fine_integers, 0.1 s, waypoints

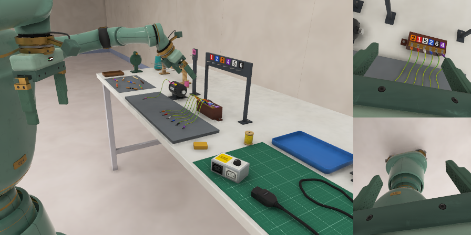R 386 -142 215, 0 0 -100, 0 -100 0, 110. L 644 426 168, 54 37 -76, 56 -83 0, 110. Base. Camera 719 -647 416, -10 92 -38, 99 10 0
38615,-14241,21538,31398,24,26,11000,64437,42587,16785,-26473,-8122,-9793,11000,0,0,0

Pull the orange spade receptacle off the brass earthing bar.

38569,-14185,21569,31417,9,-19,11000,64557,42515,15716,-26472,-8118,-9795,7000,-9,-69,1
